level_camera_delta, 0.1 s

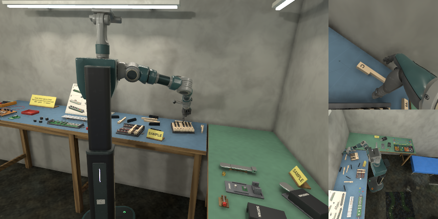R 207 534 1600, 1 100 7, 22 -8 97, 96, tips 15 -12 123, 24 106 124, 6 106 125, -10 40 66, -21 39 60. Base. Camera 590, 1 28 96, 100 -5 0

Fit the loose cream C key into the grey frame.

R499501500t500500500i499500499m501500500r500500500l500500500 B500500500
